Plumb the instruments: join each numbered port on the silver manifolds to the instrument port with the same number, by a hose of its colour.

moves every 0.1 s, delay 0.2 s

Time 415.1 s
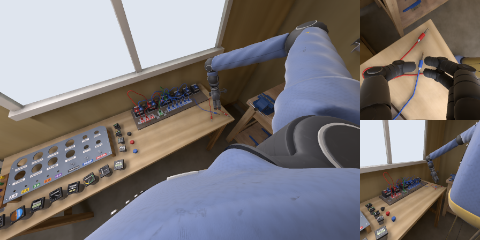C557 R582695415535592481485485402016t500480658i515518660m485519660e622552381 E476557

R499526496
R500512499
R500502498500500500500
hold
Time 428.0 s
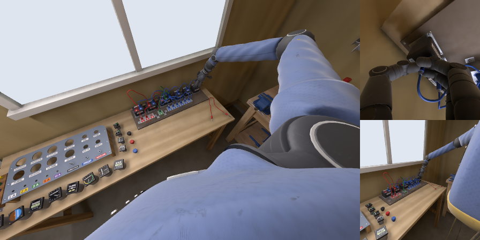C557 R540693483467592521482516403000t500489657i515501654m485515661e620560382 E476557

R501515497499500499500
hold
R502514496
R502513496
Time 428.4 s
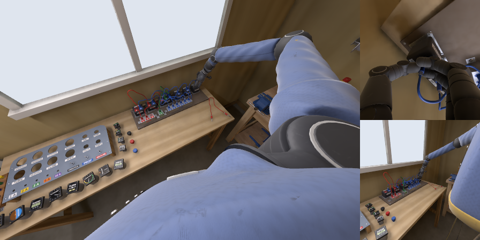C557 R539694484467592521481516403000t500489656i515501653m485515660e619561384 E476557

hold
R500499499500500500500
hold
hold
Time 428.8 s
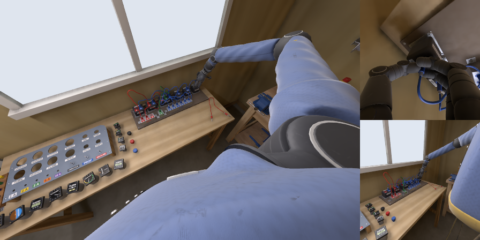C557 R539694484467592521482516403000t500490656i515501653m485514660e618561384 E476557

hold
R499497498
R499497498500500500500
hold
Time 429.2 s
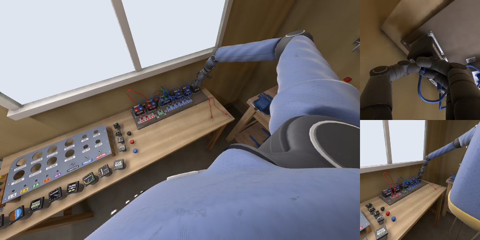C557 R539693483466592521481516403000t500490656i515502654m485515661e619561382 E476557

hold
Rt500516489m500479489
Rt500508495i500498499m500489495
Rt500499500i500501500m500499500
Rt500498500i500502500m500501500
Rt500497500i500503500m500502500
Rt500497499i500504500m500503499
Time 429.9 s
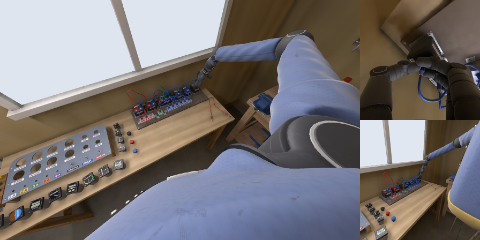C557 R539693483466592521481515403000t500490657i515502654m485516662e619561382 E476557

Rt500493500i500510502m500505499
Rt500493501i500511504m500505499
Ri500510504m500501499
Rt500498501i500506503m500498499
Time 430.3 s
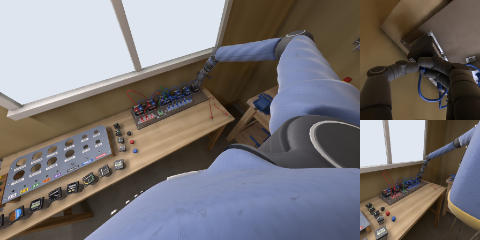C557 R539693483466592521481515403006t500485657i515507655m485519661e619561382 E476557

Ri500505503m500497500
Ri500505503
Ri500505503
Ri500505503
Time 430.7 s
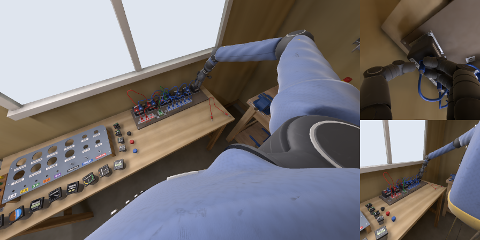C557 R539693483466592521481515403015t500480658i515516658m485519660e619560382 E476557

Ri500505503
Ri500506503
R500506497
R502516496500500498500i500506504
R503519495i500507505
Ri500509508
R507509496i500512510
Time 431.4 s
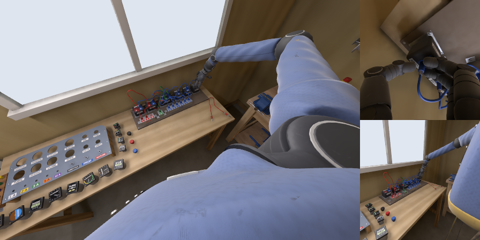C557 R539694483467592521482515403015t500480658i515515655m485519660e618561383 E476557

R513497493i500514511
R522481485i500515512
R530465476502500501500i500515511
R531460465500504498500i500504503
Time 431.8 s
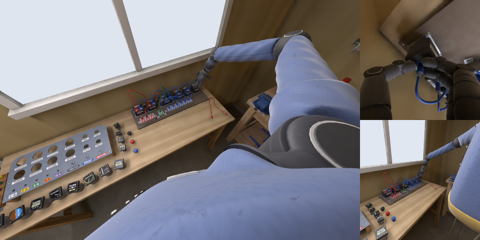C557 R541694482469593520482515403014t500480658i515515657m485519660e620560383 E476557

R529468454497509493500i500494496e531480480
R521486448492515489500i500492494
R515503445488520487500i500494495
R512513445485523486500i500497498
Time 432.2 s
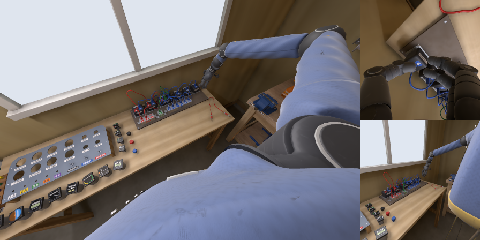C557 R553681468474594521476515404020t500480658i515525665m485519660e635552372 E476557

R512514444484523486500e482502514
R513513444483523487500e481502514
R513512443482523488500e482506512
R513512442481524490500e483511512
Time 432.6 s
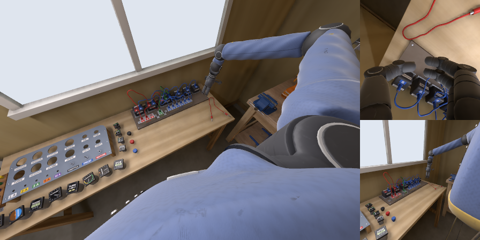C557 R560685446496600508449505414017t500480658i515519660m485519660e635551373 E476557

R512513443480524492500e487513508
R513514443479524494500e489507507
R513513445479524495500e492507505
R512522451481521496500e494515502
